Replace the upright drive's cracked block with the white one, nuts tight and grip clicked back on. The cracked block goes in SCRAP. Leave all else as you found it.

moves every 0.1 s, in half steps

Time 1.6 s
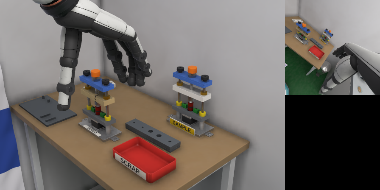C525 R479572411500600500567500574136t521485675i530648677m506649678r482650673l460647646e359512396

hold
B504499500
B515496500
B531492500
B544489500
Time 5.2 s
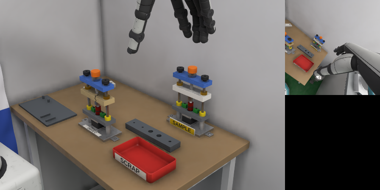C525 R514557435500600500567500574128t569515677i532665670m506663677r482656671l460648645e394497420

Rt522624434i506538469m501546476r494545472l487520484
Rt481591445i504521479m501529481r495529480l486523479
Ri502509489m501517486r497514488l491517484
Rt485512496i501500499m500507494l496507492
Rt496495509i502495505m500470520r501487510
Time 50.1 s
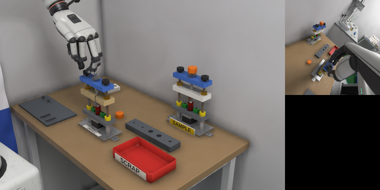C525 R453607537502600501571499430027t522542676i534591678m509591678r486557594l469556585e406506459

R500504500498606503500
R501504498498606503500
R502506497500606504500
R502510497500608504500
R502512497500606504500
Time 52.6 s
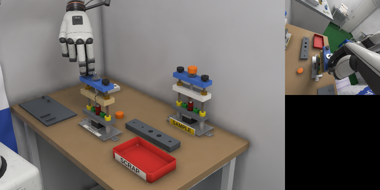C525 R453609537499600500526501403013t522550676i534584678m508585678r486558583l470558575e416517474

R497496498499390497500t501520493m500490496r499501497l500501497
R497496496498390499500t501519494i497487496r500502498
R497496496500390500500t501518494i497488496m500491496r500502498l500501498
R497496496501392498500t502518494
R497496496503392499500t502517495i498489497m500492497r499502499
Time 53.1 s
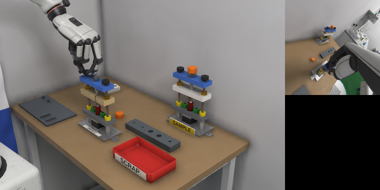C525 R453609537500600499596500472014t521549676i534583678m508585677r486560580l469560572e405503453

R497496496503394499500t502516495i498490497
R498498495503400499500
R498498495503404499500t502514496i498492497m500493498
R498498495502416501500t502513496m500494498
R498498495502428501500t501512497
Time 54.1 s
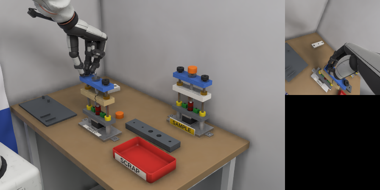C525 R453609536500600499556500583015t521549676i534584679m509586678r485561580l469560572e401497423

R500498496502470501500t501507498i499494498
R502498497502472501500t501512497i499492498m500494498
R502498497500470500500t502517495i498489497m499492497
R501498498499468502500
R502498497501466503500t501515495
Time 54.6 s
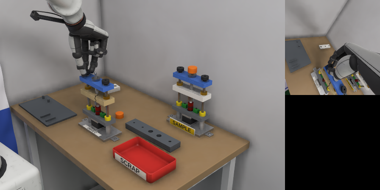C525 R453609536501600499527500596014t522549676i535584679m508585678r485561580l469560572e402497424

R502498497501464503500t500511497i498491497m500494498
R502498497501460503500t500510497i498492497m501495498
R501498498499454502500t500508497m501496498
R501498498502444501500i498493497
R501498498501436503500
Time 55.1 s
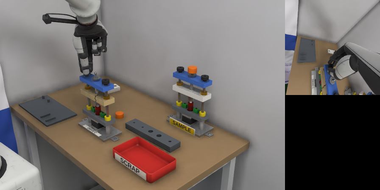C525 R454609536501600500483500599015t522548676i534584678m509585678r485561580l469560572e407498430

R504498497501424503500t500514496i498491497m500494497
R503498499499414502500t501521493i497487496m499490496l501499501
R503498499498404503500t501523492i497486495
R504498500498396503500m499490496
R503498502498392503500t502523492
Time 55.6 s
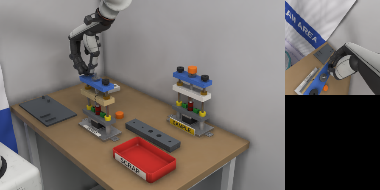C525 R454609536501600502414500550013t522549676i534583678m508584677r485561580l469559573e423504447

R503498502496396503500t501518494i498489496m500492496
R502498501496428503500t500507498i499496499m500497499
R502498501496464503500t500499500i499500500m500501500l500501500
R501498498497486501500t499498500i499501500l500501500
R501498498t499498500i500501500m500502500l500499500
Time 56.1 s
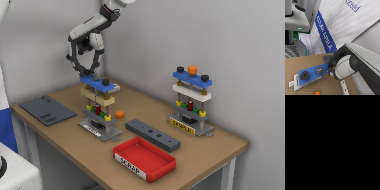C525 R454609537500600501400500506017t522547676i535586679m508586678r485561580l468560572e430513460

Rt499498500i500501500m500502500l500499500
Rt500496500i500504499m500504500r500499501l501499501
R499498497500502500500i499506499m500505500r501497504l501499502
R499498497500526500500t500497501r501495506l502498508
R497498496500556500500t500498501i499502500m501501500r500498509l501498505
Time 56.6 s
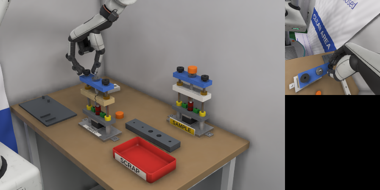C525 R454609537500600500402500520028t521543676i534593678m508592678r486557585l469557577e430512459

R498496495500582500500i500499500r500499507
R499496493501598498500r500499504l501498504
R499496493503606499500i500499500r500500503
R497496494504606497500r500500503
R497496494504594497500l500500502
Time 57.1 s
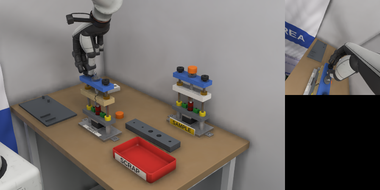C525 R454609536499600499455501589028t521542677i534591678m509591678r486557592l470555583e417501440

R496496495504584497500r500500502l500501502
R497498496504570497500
R497498498502560497500
R497498496502554497500
R498496499501546498500
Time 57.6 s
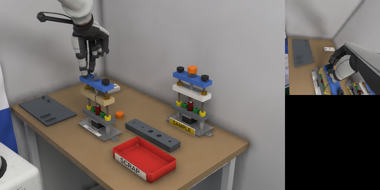C525 R453609536499600500514500599028t521542677i534591678m509591678r486557594l470555584e405497427

R498496499501540498500
R498498499499536497500
R497500498499532497500
R498498499501530498500
R498498499501528498500
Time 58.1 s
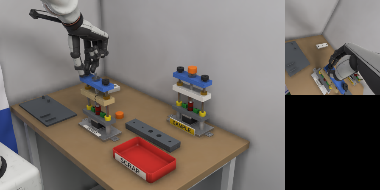C525 R453609536499600500544500590028t521542677i534591678m509591678r486557594l470555584e402497423

R498498499499528497500
R498498499498530499500
R500498500500534500500
R500498500500538500500
R498500499498544499500
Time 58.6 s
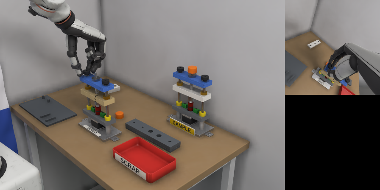C525 R453609536499600500570500571028t521542677i534591678m509591678r486557594l470555584e401497423

R498500499498550499500
R500500500499564497500
R499498502499580497500
R499496502498588499500
R499494502498594499500
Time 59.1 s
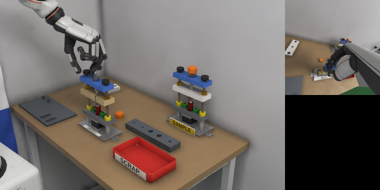C525 R453608537500600501599500510028t521542677i534591678m509591678r486557594l470555584e403498435

R500494500497596501500
R500496500497600501500
R500498500496602503500
R500502500496604503500
R500504500496608503500
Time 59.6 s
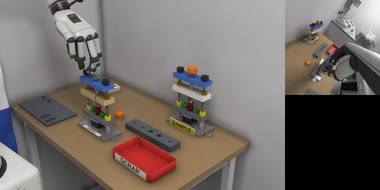C525 R453607537501600501566500425028t521542677i534591678m509591678r486557594l470555584e407507461

R501504498498608503500
R501504498500610504500
R502508497500608504500
R502512497500608504500
R502510497501610503500
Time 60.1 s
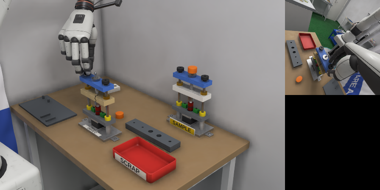C525 R454609538502600499469500405028t521542677i534591678m509591678r486557594l470555584e421521477

R500504496503606504500
R500500496503600504500
R500498496503588504500t500505500i500496500m500496500
R499498497504562505500t500506500i500495500m500495500
R498496499505534503500i500495500m499500500
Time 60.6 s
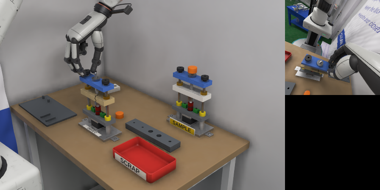C525 R454609537501600498412500452020t521547677i534588678m509589678r486557594l470555584e430521472

R498496499503514502500t500501500i500498500m500499500
Rt501506498i499497499m500496499r500501499l500500499
Rt502515495i498492497m500491497r500500496l501501497
Rt502522492i498489496m499489495l501501496
R498498499502492501500t501515495i499492497m499493497r500500496l501501496
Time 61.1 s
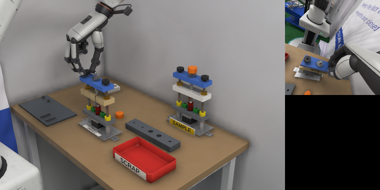C525 R454609537500600499411500455015t522550676i534586678m509586677r486557590l470556581e431520471

R498496499502468501500r500500496l501501496
R498496499502440501500t501515495i498492497m500493497r500500496
R496496500500420500500t500517494i498491497m500491496r500501496l500501497
R496496500498406499500t500520493i498490497m500490496r500501496l500501497
R496496500498396499500r500501496l500501497
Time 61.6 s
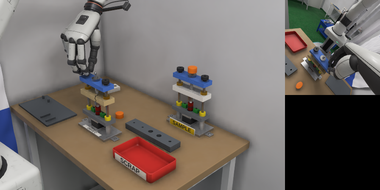C525 R454609538499600501458500409014t523551676i534586677m508586677r486558584l470558576e425523476

R496496500498392499500r499501496l500501497
R497496498499390497500l500501497
R495496497499390497500
R497496496499390497500r500502498
R497496496499390497500
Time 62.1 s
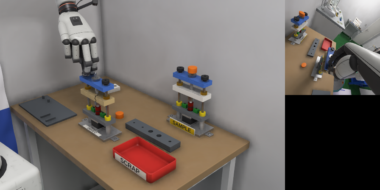C525 R453609538499600500555501417014t522551676i534585677m508586677r486559580l469559573e411513469

R498496495499390497500
R498496495501390498500t499520493r499502499
R498496495500394500500
R498496495500394500500
R501496494503398499500
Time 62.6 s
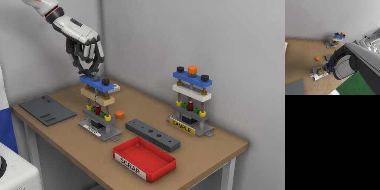C525 R453609537500600498600500503014t522551676i534585677m508586677r485561579l469559572e404500444

R501496494504402500500
R501496494503414499500
R501496494503424499500
R502496497503436502500
R502496497503446502500
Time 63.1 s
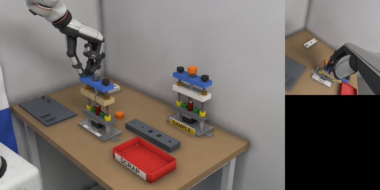C525 R453609536500600499573501569014t522551676i534585677m508586677r485561579l469559572e402497425

R502496497502456501500
R502496497502462501500
R504496497502466501500
R504496497502470501500
R503496499502472501500
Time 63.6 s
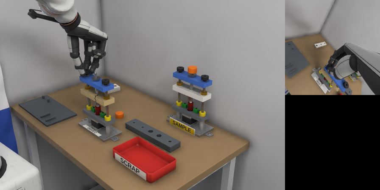C525 R453609536500600499546501589014t522551676i534585677m508586677r485561579l469559572e401497423

R503496499502472501500
R504496497502470501500
R503496499502468501500
R503496499500466500500
R503496499499460502500
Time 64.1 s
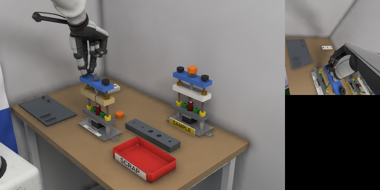C525 R453609536501600499517500599014t522551676i534585677m508586677r485561579l469559572e403497425

R503496499501456503500t499520493
R503496499501448503500
R504496500501440503500
R504496500501430503500
R503496502501418503500
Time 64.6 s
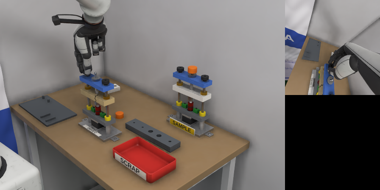C525 R454609536501600500461500592014t521551676i534585677m508586677r485561579l469559572e411499434

R503496502499408502500
R503496502498398503500
R503496504498392503500
R501498503496394503500
R501498503496414503500t499510497i499495499m500495498
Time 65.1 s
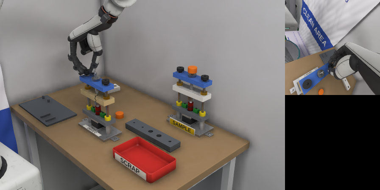C525 R454609536501600502402500522014t521551676i534585677m508586677r485561579l469559572e427509454

R501496503496450503500t500499500i500499500m500499500l500500501
R500496500496480503500i500501500m500501500l500500501
R498498499t500498500i500501500m500502500l501500500
Rt500498500i499502500m500503500l501500500
R499498497498500499500t500498500m500503500
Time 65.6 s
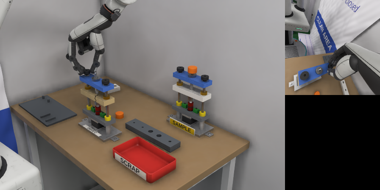C525 R454609537500600501400500507020t522547676i534589678m508588678r485561579l469559573e430513461

Rt500497500i499502499
R499498497500512500500t500498500i500502499
R500498496500540500500t500499500
R499498493500568500500
R497496494500590500500t500499500i500499500r501499502l500499502
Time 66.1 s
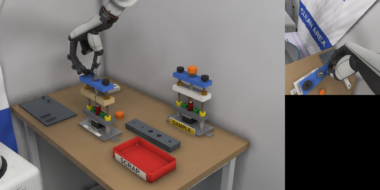C525 R454609537500600499409500542024t522545676i534591677m508590678r485561579l469559573e428509455

R498496495501604498500t500498500m500501500r501500505l501496504
R498496495503602499500t500497500i500500501r501497508l501496505
R498498492504598497500r500499504l501497505
R497498494504588497500r500496506l500500507
R496496495504576497500t500499501r500497505l501500505
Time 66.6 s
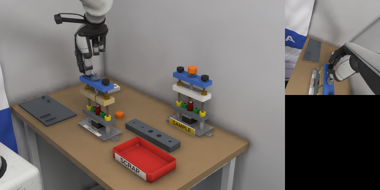C525 R454609536499600499475500597027t521542676i534591678m508591678r486557588l469555581e412499435

R497496496502566497500l501501504
R497498496502558497500r499500503l501500502
R498498499502550497500
R498498499501544498500r500501502l500500501
R498496499499538497500
